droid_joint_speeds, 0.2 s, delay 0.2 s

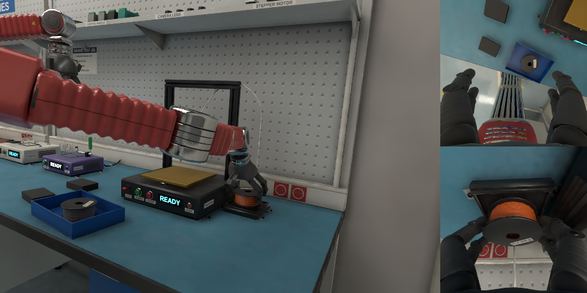R joints 68 56 -67 55 -111 55 108, 672 -601 912, 48 -15 -87, 30 96 0, 87, tips 19 -53 147, 18 51 147, -18 50 147, -18 -53 147. L joints 113 10 -87 84 -71 98 -14, 471 -30 1184, 0 0 -100, 0 -100 0, 126, tips 18 74 147, 18 -74 147, -18 -74 147, -18 74 147. Torso joints 472. Camera -307 -698 1226, 97 20 -15, 21 -98 6

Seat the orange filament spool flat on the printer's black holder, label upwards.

[0.00, -0.02, 0.00, -0.04, 0.00, -0.01, -0.02, 0.42, 0.000, 0.000, 0.000, 0.000, 0.000, 0.000, 0.000, 0.000, 0.000, 0.000, 0.000, 0.000, 0.00, 0.00, 0.00, -0.01, 0.00, 0.00, -0.01, 0.00, 0.000, 0.000, 0.000, 0.000, 0.000, 0.000, 0.000, 0.000, 0.000, 0.000, 0.000, 0.000, 0.000]
